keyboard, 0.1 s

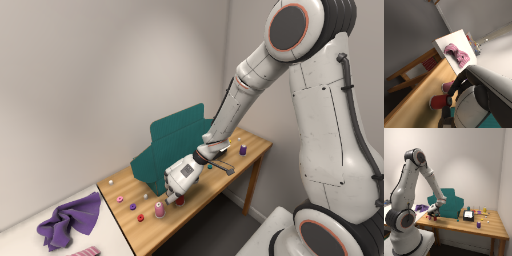R -66 615 460, -27 93 26, -69 0 -73, 14, tips 24 40 155, 25 90 156, 9 62 98, -14 57 88, -30 57 79. Base. Camera 675, -1 53 85, 100 1 0

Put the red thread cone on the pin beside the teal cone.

> d14 r5 w14 e1 j1 x14 middle 0 0 -2 ring 0 1 -1 little -1 1 -2
